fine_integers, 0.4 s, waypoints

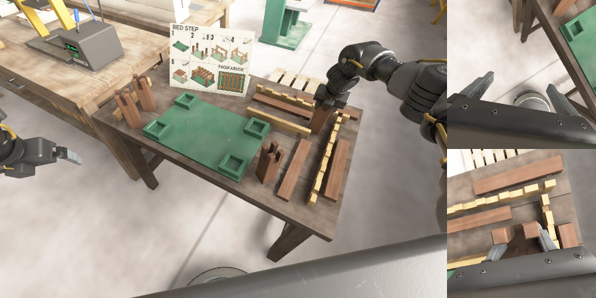R 677 -532 125, 28 -24 -93, -65 -76 0, 54. L 476 368 254, 34 3 -94, 9 -100 0, 110. Base. Head -10 53. Camera 124 -13 698, 59 -10 -80, -17 -98 0
67738,-53153,12549,27747,-10312,5409,5391,47641,36795,25431,-30773,-1415,-5400,11000,0,0,0,-1749,9262

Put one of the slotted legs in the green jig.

67892,-51954,20911,27750,-10317,5420,3900,47581,36835,25452,-30774,-1417,-5412,11000,-22,0,4,-1743,9261
